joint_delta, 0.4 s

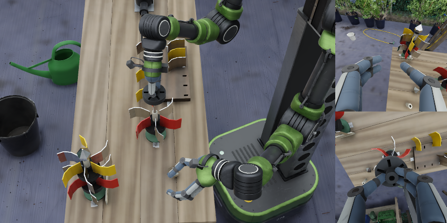R joints -15 15 113 27 -97 145, 531 -54 286, 0 -1 -100, -50 -87 1, 17, tips 0 -18 145, 12 17 147, -12 16 146. L joints 28 13 104 69 -104 47, 622 303 323, 78 -28 -56, -34 -94 0, 40, tips 0 29 145, 12 -28 147, -12 -28 147. Torso joints 740. Base. Camera 873 844 1543, -23 -52 -82, -91 41 -1

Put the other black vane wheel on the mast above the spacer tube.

R499458446496588457485t500510496i500492497m500492497 L500500500500500500499t500499500i500500500m500501500 B500500500
